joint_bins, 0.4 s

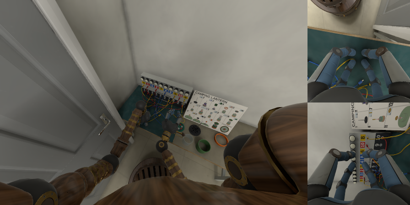R joints 1 -34 -20 117 -105 -53 -38, 481 -263 216, 81 -59 0, 42 57 -71, 35, tips 0 -27 179, 28 0 179, 0 27 179, -28 0 179. L joints 8 11 -42 94 8 -102 -37, 547 1 18, 0 0 -100, -32 95 0, 34, tips 0 26 179, 26 0 179, 1 -28 179, -26 0 179. Torso joints 510. Base. Head -10 54. Camera 105 -14 945, 57 -11 -81, -18 -98 0

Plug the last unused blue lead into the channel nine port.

128 128 128 128 128 128 128 45 128 128 128 128 128 128 128 128 128 128 128 128 138 124 133 132 125 127 113 38 128 128 128 128 128 128 127 129 128 128 128 128 128 128 128 128 128 128
